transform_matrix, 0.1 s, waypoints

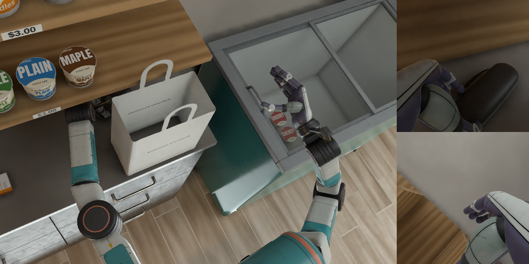R 494 -298 1298, 72 69 5, 68 -72 15, 93, tips 15 -10 122, 21 103 119, 4 105 123, -13 105 119, -28 101 98. L 790 63 919, -8 -50 -86, -99 -7 14, 29, tips 16 -14 124, 16 -82 123, 6 -34 82, -9 -30 74, -17 -31 66. Camera 203 293 2103, 28 -37 -89, -46 -86 22
right matrix: -0.136 0.679 0.722 0.494 0.074 -0.719 0.691 -0.298 0.988 0.148 0.047 1.298; gripper: 0.093; thumb: 0.015 -0.010 0.122; index: 0.021 0.103 0.119; middle: 0.004 0.105 0.123; ring: -0.013 0.105 0.119; little: -0.028 0.101 0.098
left matrix: 0.125 -0.989 -0.085 0.790 -0.865 -0.067 -0.498 0.063 0.487 0.135 -0.863 0.919; gripper: 0.029; thumb: 0.016 -0.014 0.124; index: 0.016 -0.082 0.123; middle: 0.006 -0.034 0.082; ring: -0.009 -0.030 0.074; little: -0.017 -0.031 0.066

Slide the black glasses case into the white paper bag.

right matrix: -0.136 0.678 0.722 0.495 0.075 -0.720 0.690 -0.298 0.988 0.148 0.047 1.297
left matrix: 0.108 -0.984 -0.142 0.773 -0.837 -0.014 -0.546 0.084 0.536 0.178 -0.825 0.919; gripper: 0.048; thumb: 0.015 -0.004 0.121; index: 0.015 -0.092 0.121; middle: 0.006 -0.036 0.087; ring: -0.009 -0.031 0.078; little: -0.018 -0.032 0.070
